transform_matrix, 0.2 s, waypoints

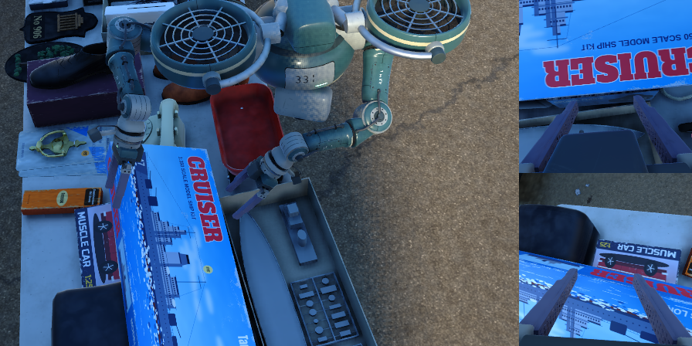R 297 -515 303, 35 -39 -85, -93 -18 -30, 80. L 282 -224 176, 5 -69 -73, -100 -4 -3, 80. Camera 1440 -346 1737, -62 10 -78, 18 98 -2
right matrix: 0.037 -0.935 0.353 0.297 -0.904 -0.182 -0.387 -0.515 0.426 -0.305 -0.852 0.303; gripper: 0.080
left matrix: 0.009 -0.999 0.050 0.282 -0.727 -0.040 -0.685 -0.224 0.686 -0.030 -0.727 0.176; gripper: 0.080

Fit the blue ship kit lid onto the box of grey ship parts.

right matrix: 0.037 -0.935 0.354 0.297 -0.904 -0.182 -0.387 -0.515 0.426 -0.306 -0.851 0.294
left matrix: 0.008 -0.999 0.050 0.282 -0.728 -0.040 -0.684 -0.224 0.686 -0.031 -0.727 0.168
